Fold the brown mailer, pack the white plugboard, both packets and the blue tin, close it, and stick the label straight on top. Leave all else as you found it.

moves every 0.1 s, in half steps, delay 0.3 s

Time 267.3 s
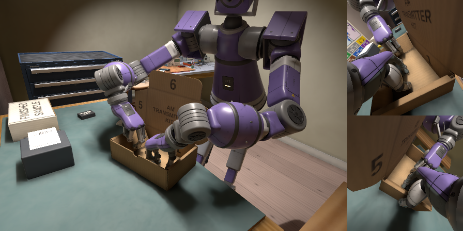C523 R472592400484598512579520442032t515522625i524569625m506570625r490541560e461551477 L499596376502600508581503441026t515474624i524433625m506432625r490460566e583557381

Rm500499500r500499502 Lt496504501
R499502498500500500500t501514497i500496499m500495498
R496502500t502517497i499493499m500494498r500500501
R494502502t502518497i499493499m499493498
R496500500t502517496i499493499m499493498r500501499 Lt496504501
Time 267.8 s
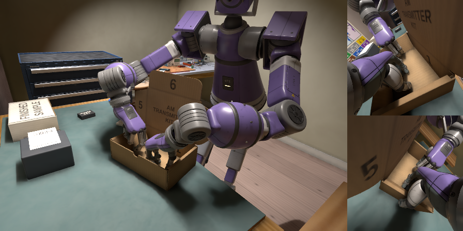C523 R472593400483598512579521442034t515522624i524570625m507570625r490541561e461551477 L499596376502600508581503441026t515474624i524433625m506432625r490460566e583557381

R497500499t501517495i500493498m500493498
R496500500t502518495i500492498m500492498
R492500503t502519495i499491498m500491498
R492500505t502520494i499491498m499490497r500500499 Lt496504501
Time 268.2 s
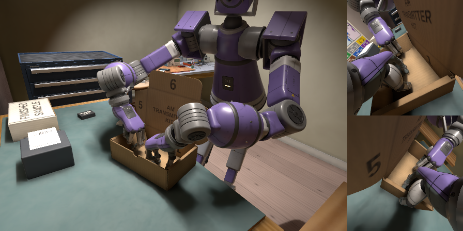C523 R471592400483598512579521442024t515528624i523566625m506567624r490542560e461551477 L499596376502600508581503441026t515474625i524433625m506432625r490460566e583557381

R492500505t502520493i499489497m499488496
R489500505t502520493i499488496m500486495
R487500506
R485500507t502521493i498486496m500485494r500500499 Lt496505501
